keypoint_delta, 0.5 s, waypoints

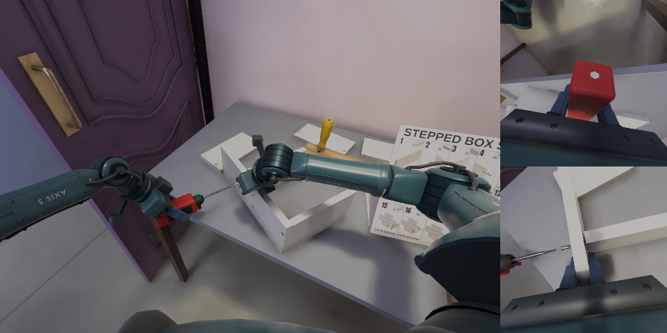R 1 491 459, -26 85 46, 87 0 50, 18. L -183 505 383, 49 85 18, -50 11 86, 42. Base. Head -22 42. Camera 580, 0 67 74, 100 0 0

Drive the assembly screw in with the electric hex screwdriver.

R499500499516499509486499492 L506499503504499492494501509 B500500500
